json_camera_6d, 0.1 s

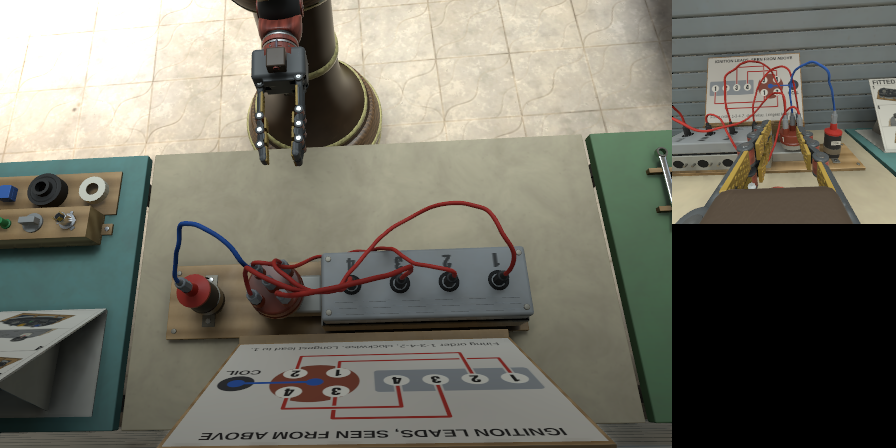R -90 -120 771, 3 96 -27, -100 5 6, 40. Camera 882, -7 -34 -94
{"arm": {"position": [-0.090, -0.120, 0.771], "rotation": [-0.069, -0.267, -0.961, -0.997, 0.052, 0.057], "gripper": 0.040}}

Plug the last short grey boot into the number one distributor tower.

{"done": true}
